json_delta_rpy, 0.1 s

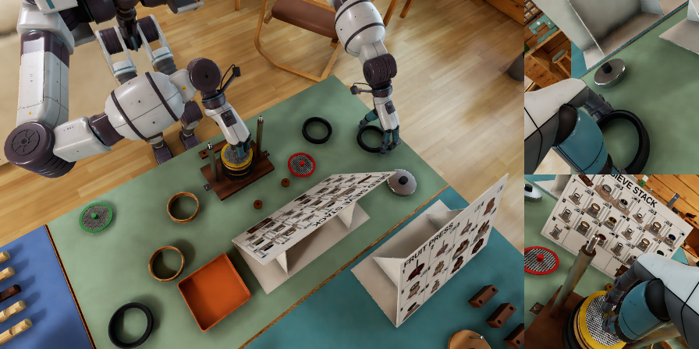R 693 89 136, 0 0 -100, 100 6 0, 4, tips 21 45 154, 33 69 154, 9 71 154. L 828 595 25, 0 0 -100, -100 -8 0, 105, tips 22 5 154, 34 -123 156, 9 -119 154. Base. Camera 1147 -133 937, -37 27 -89, 51 86 5

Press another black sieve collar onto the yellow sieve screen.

{"right": {"grip": 0.00}, "left": {"position": {"x": 0.3, "y": 0.0, "z": -0.4}, "grip": 0.76}}
